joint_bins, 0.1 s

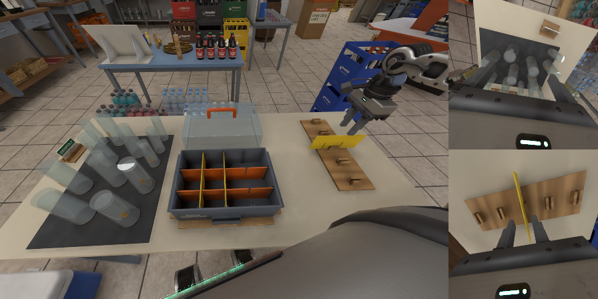R joints 68 94 -73 92 -89 85 -75, 338 -545 118, 0 0 -100, 96 -27 -1, 34. L joints 117 48 -106 71 105 -100 -85, 514 346 282, 0 0 -100, 96 -28 0, 110. Torso joints 392. Base. Head -19 50. Camera 113 -25 460, 60 -20 -77, -32 -95 0

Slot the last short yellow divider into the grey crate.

127 128 127 127 128 125 128 79 128 128 128 128 128 128 128 255 128 128 128 128 128 128
